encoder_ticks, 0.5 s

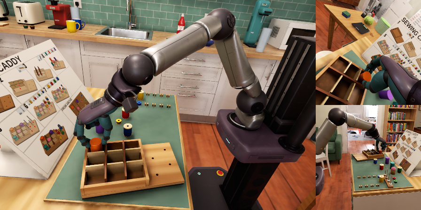R joints 4 38 42 77 -52 45 46, 651 223 937, 0 0 -100, 99 12 0, 26, tips 15 26 125, 23 66 125, 6 67 126, -10 43 56, -22 42 51. Torso joints 545. Base. Camera 551 626 1310, -13 -84 -52, -99 10 10
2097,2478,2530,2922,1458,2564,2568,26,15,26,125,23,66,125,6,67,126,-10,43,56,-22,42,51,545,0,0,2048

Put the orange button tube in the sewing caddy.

2096,2480,2525,2928,1454,2555,2574,24,15,25,125,23,67,125,6,68,126,-11,42,56,-21,42,51,545,0,0,2048
